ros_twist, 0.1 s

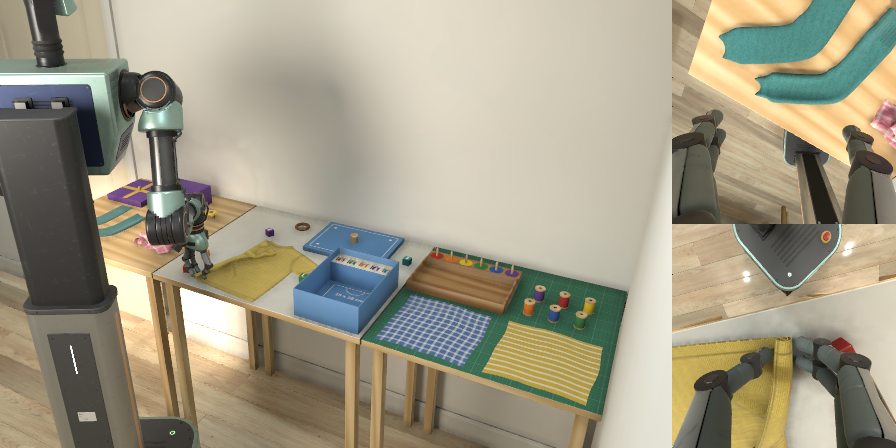R 248 -249 820, -1 0 -100, 64 77 -1, 25, tips 0 -22 145, 12 20 146, -12 20 147. L 544 238 946, 0 0 -100, 0 -100 0, 126, tips 0 75 145, 12 -74 147, -12 -74 147. Base. Camera -1449 -622 1819, 90 -3 -44, -3 -100 0

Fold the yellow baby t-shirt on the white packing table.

right_twist: {linear: {x: 0.013, y: 0.005, z: 0.001}, angular: {x: 0.00, y: 0.00, z: 0.00}}
right_gripper: {position: 0.015}
right_thumb: {thumb_x: 0.000, thumb_y: 0.000, thumb_z: 0.000}
right_index: {index_x: 0.000, index_y: 0.000, index_z: 0.000}
right_middle: {middle_x: 0.000, middle_y: 0.000, middle_z: 0.000}
left_twist: {linear: {x: 0.000, y: 0.000, z: 0.000}, angular: {x: 0.00, y: 0.00, z: 0.00}}
left_gripper: {position: 0.126}
left_thumb: {thumb_x: 0.000, thumb_y: 0.000, thumb_z: 0.000}
left_index: {index_x: 0.000, index_y: 0.000, index_z: 0.000}
left_middle: {middle_x: 0.000, middle_y: 0.000, middle_z: 0.000}
cmd_vel: {linear: {x: 0.000, y: 0.000}, angular: {z: 0.00}}
